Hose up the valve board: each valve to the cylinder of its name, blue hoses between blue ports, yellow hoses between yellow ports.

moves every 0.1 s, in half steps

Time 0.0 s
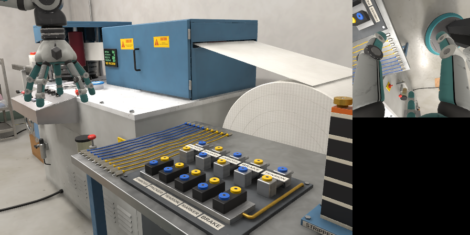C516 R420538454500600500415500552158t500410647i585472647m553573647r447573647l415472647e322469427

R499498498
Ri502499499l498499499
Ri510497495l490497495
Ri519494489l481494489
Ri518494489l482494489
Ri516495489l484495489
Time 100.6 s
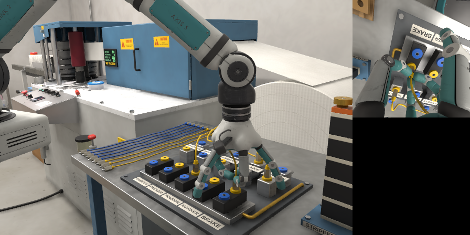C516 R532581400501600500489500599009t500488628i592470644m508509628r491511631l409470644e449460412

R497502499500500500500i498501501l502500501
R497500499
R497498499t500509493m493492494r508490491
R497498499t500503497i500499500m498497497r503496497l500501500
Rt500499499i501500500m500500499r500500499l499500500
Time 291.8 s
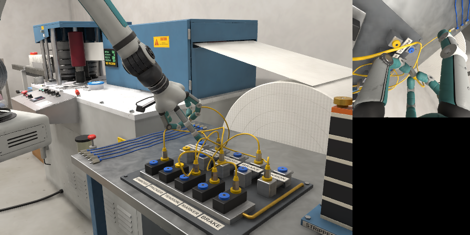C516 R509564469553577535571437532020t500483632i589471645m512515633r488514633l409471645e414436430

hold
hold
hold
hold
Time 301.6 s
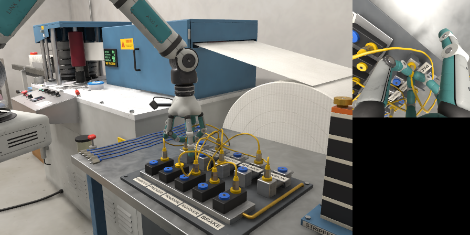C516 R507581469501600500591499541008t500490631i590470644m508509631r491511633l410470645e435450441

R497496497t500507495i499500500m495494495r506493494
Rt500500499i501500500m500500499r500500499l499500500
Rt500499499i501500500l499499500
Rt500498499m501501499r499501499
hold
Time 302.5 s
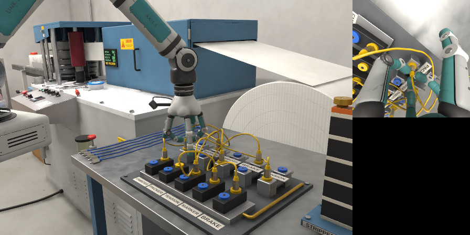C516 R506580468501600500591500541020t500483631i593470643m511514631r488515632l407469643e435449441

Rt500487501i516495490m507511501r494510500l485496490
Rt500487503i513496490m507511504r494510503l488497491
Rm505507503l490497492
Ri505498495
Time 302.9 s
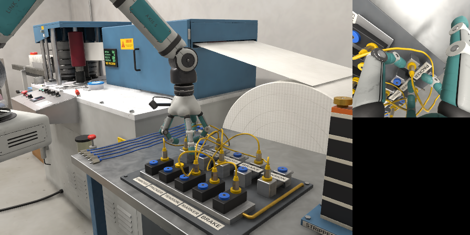C516 R506580468501600500591499541048t500468634i609465632m519526634r481526634l390465632e435449441

Ri503499497
hold
hold
R500494500
R500492500
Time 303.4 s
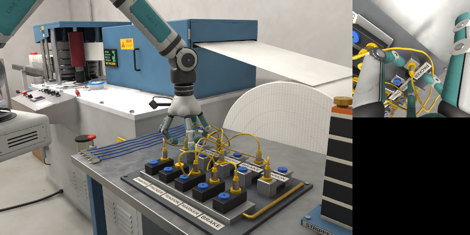C516 R506580468501600500591499541052t500466635i612464629m520527635r480527635l387464630e435449441

R497490499
R497490499
R499486498501500502500
R499480498
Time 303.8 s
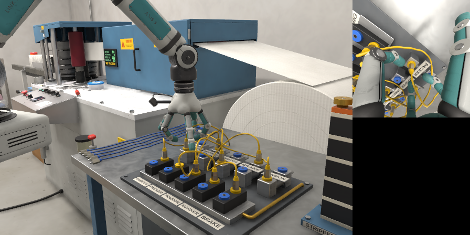C516 R506578469500600500591500541052t500466635i612464629m520527635r480527635l387464630e434449441

R499476498
R497478499
R497478499
R499476498
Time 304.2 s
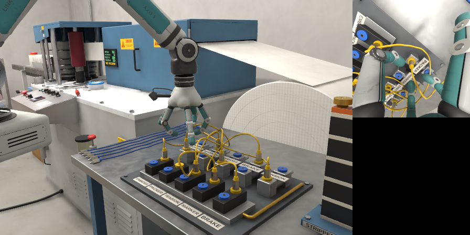C516 R506573468500600500591500541052t500466635i612464629m520527635r480527635l387464630e432447440

R500468500
R499462498
R497456499
R497448499m499500500
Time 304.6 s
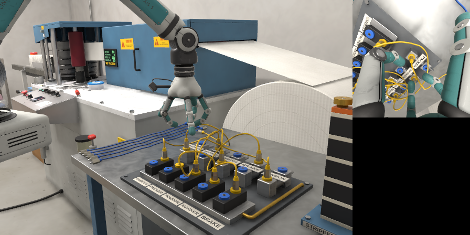C516 R506565468500600500591500541052t500466635i612464629m520527635r480527635l387464630e428444438

R500438500t500505498m497497498r502497498
R499434498m497496498
R499438498t500505498r502497498
R499446498t500498501m501501500r499501500
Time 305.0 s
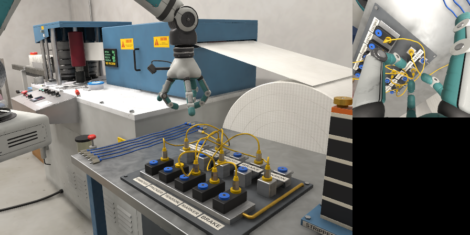C516 R507552469500600500591500541044t500471633i612464629m518524633r482525633l387464630e423441436

R497464499t500503497i498501502m498497497r503496497l501500501
R497484499t500498500i501500500m499499500r501498500l500500499
Rt500502500
Rt500504498i498500502m497495498r503495497l501500501
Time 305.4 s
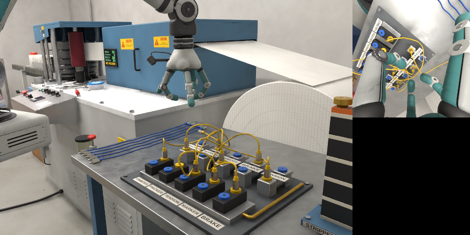C516 R507547469500600500591500541042t500470632i613464629m517523632r483523633l389464631e421440436

Rt500499500i500499500m500500501r500501500l498499498
Rt500502499i500499500m499499499r501499499
Rt500498501i501500499m501502501r499502501l497499497
Rt500500501l497499497
Rr499501501
hold
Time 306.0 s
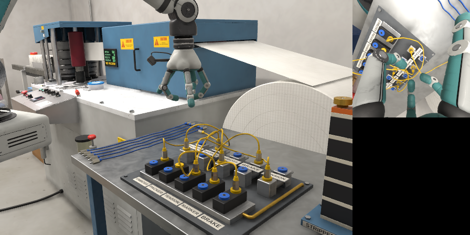C516 R507547469500600500591500541040t500472633i612463630m516523632r484522632l389464631e421440436

hold
R505500528500510500500
R512502560500520500500
R518506586498534501500
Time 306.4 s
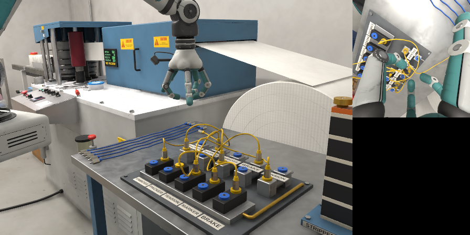C516 R508548477500600500595500531040t500472633i612463629m516523632r483523633l389464631e423442439

R524506600500548500500
R526508610500558500500
R525506613501564502500
R526506610502568506500
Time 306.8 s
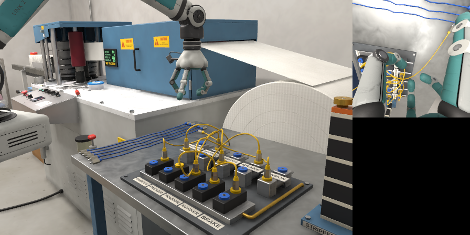C516 R515550503498600499599502486040t500472633i612463629m516523632r483523633l389464631e433451451

R526506608504570509500
R528508610506570510500
R526512610509570511500
R527518606512564512500
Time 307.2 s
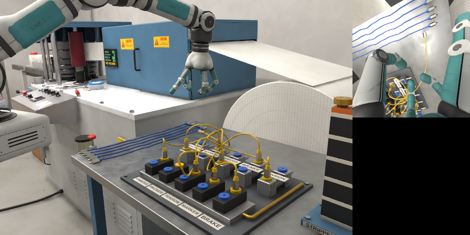C516 R520552528490599507577512437040t500472633i612463629m516523632r483523633l389464631e444469463

R524526600513556510500
R521548587512544508500
R517570571512532508500
R511590541511518506500
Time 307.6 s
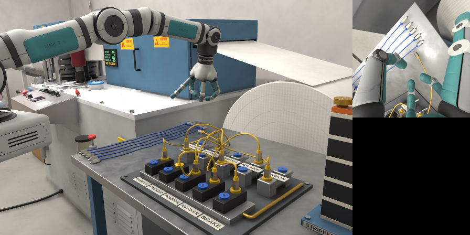C516 R525565546487597518554522419040t500472633i612463629m516523632r483523633l389464631e451493473

R505600511510506502500
R502590495
R500576494503500501500
R499558498
